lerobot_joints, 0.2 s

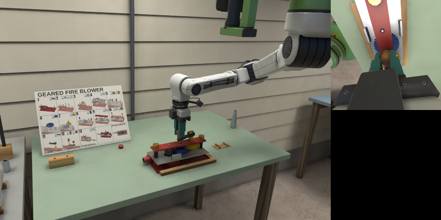R joints 29 69 -108 122 63 -89 7, 707 193 140, 1 -4 -100, 100 0 1, 22. Torso joints 564. Base. Camera -178 723 609, 84 -43 -33, -45 -89 4
{"j1.pos": 29.0, "j2.pos": 69.2, "j3.pos": -108.3, "j4.pos": 121.6, "j5.pos": 62.7, "j6.pos": -88.5, "j7.pos": 6.9, "grip.pos": 24, "t1.pos": 563.6, "forward.pos": 0.0, "left.pos": 0.0, "turn_left.pos": 0.0}

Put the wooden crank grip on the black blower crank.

{"j1.pos": 29.2, "j2.pos": 69.0, "j3.pos": -108.9, "j4.pos": 121.1, "j5.pos": 62.5, "j6.pos": -88.5, "j7.pos": 6.8, "grip.pos": 12, "t1.pos": 563.1, "forward.pos": -0.1, "left.pos": -0.1, "turn_left.pos": 0.0}
